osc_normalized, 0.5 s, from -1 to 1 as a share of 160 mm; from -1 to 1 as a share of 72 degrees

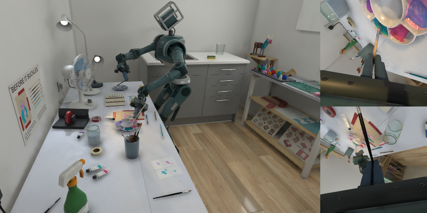R 450 275 205, -14 76 -63, -63 -56 -53, 3. L 433 693 88, 35 81 -47, -82 2 -58, 7. Base. Camera 572 1831 685, -23 -88 -42, -97 23 3

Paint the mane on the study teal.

[0.000, 0.000, 0.000, 0.000, 0.000, 0.000, 1.00, 0.002, 0.001, -0.031, -0.004, -0.003, 0.002, 1.00, 0.000, 0.000, 0.000]
